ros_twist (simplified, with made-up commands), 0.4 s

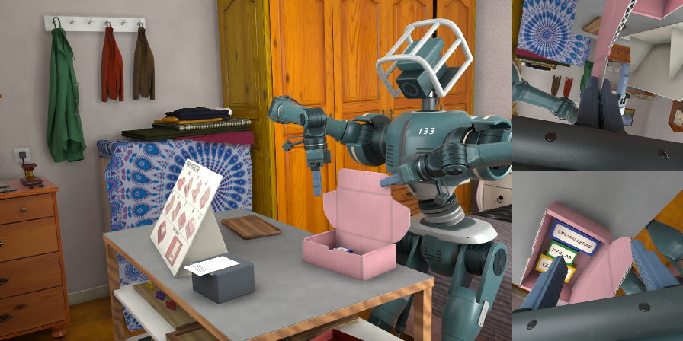R 382 -125 193, -1 5 -100, -70 -71 -3, 74. L 327 83 232, 5 -93 -38, 100 5 2, 2. Base. Camera 1399 977 503, -58 -80 -16, -81 59 -5

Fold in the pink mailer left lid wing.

right_twist: {linear: {x: -0.083, y: -0.062, z: 0.024}, angular: {x: 0.08, y: 0.05, z: -1.48}}
right_gripper: {position: 0.074}
left_twist: {linear: {x: 0.000, y: 0.000, z: 0.000}, angular: {x: 0.00, y: 0.00, z: 0.00}}
left_gripper: {position: 0.000}
cmd_vel: {linear: {x: 0.000, y: 0.000}, angular: {z: 0.000}}
